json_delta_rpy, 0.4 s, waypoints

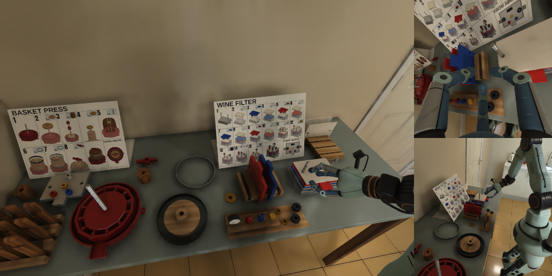R 380 -235 1005, 71 36 -61, -40 -50 -77, 33, tips 0 -24 147, 21 12 146, -21 12 147. Base. Head -9 44. Camera 52 197 1561, 71 -11 -69, -15 -99 0

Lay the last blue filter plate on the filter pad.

{"arm": {"position": {"x": 28.1, "y": 50.5, "z": 19.9}, "rotation": {"roll": -11.8, "pitch": 16.4, "yaw": 18.2}, "thumb": {"thumb_x": 0.0, "thumb_y": 0.4, "thumb_z": 0.0}, "index": {"index_x": -0.7, "index_y": -0.4, "index_z": 0.3}, "middle": {"middle_x": 0.6, "middle_y": -0.3, "middle_z": -0.2}}, "base": {"forward": 0.2, "left": -0.2, "turn_left": 0.0}}
